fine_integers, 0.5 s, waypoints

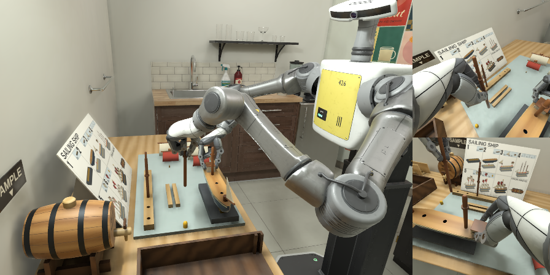R 558 -42 104, -1 45 -89, 100 -2 -2, 13, tips 15 31 134, 17 72 135, 7 49 68, -11 47 60. L 667 111 227, -8 -38 -92, -95 31 -5, 0, tips 17 -38 134, 18 -59 135, 7 -48 68, -11 -45 61. Base. Camera 721 843 536, -15 -93 -34, -99 15 2
55761,-4212,10417,-19799,-19338,-4547,1335,1538,3095,13361,1692,7235,13537,695,4864,6766,-1076,4690,6031,66728,11150,22685,16415,-22957,3938,0,1655,-3824,13378,1753,-5926,13539,712,-4818,6832,-1064,-4549,6070,0,0,0

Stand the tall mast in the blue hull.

55751,-4236,10327,-19842,-19306,-4526,0,2937,6289,12066,2180,4128,12324,696,4789,6836,-1075,4697,6034,56450,7033,22343,15991,-23047,3790,0,1729,-4785,13023,1932,-4864,13150,710,-4814,6805,-1062,-4555,6061,7,8,1
